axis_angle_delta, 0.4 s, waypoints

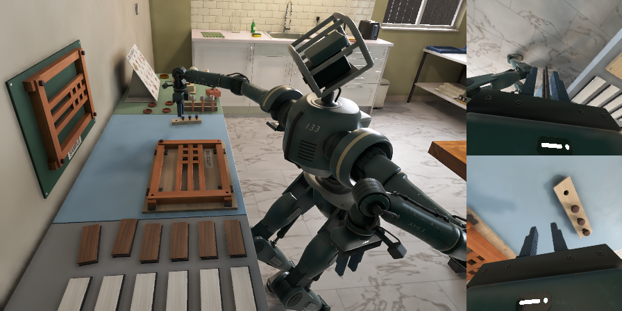R 328 -703 91, 1 1 -100, -54 -84 -1, 27. L 260 418 131, 0 0 -100, 100 -5 0, 28. Base. Camera 736 739 712, -39 -77 -50, -90 42 5

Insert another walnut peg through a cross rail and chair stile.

right position: -2.9 -6.4 -1.6; rotation: -0.14 0.19 -0.97 1.0
left position: 0.0 0.0 0.0
base: 0.0 0.0 0.0
